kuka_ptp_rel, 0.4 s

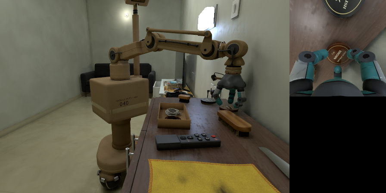R joints -7 79 99 0 90 -37, 813 99 825, 0 0 -100, 71 70 0, 51, tips 0 -37 119, 31 18 119, -31 18 119. Torso joints 28. Camera 1115 -592 1027, -77 59 -26, 61 79 -1

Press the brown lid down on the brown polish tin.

PTP_REL {A1 0.01, A2 -0.05, A3 0.04, A4 0.00, A5 -0.01, A6 -0.01}
GRIP(39.8)
SET_thumb({thumb_x 0.0, thumb_y 4.7, thumb_z -1.1})
SET_index({index_x -5.6, index_y -3.5, index_z -3.1})
SET_middle({middle_x 5.6, middle_y -3.5, middle_z -3.1})
